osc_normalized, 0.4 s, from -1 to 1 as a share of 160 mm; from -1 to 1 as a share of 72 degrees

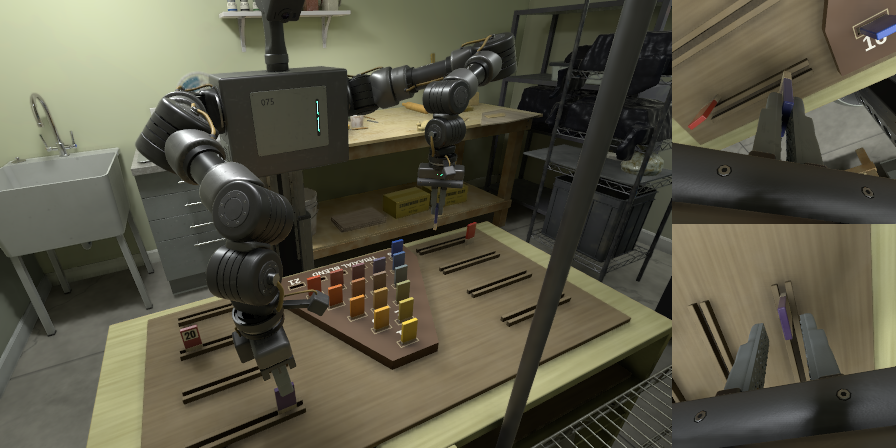R 695 -248 101, 0 12 -99, 100 -5 0, 30. L 426 284 157, 0 0 -100, -69 -73 0, 6. Base. Camera 1085 -324 571, -80 37 -46, 44 90 -4

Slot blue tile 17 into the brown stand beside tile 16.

[0.000, 0.000, 0.000, 0.000, 0.000, 0.000, 0.46, -0.017, -0.338, -0.004, -0.001, -0.004, 0.550, 0.93, 0.000, 0.000, 0.000]
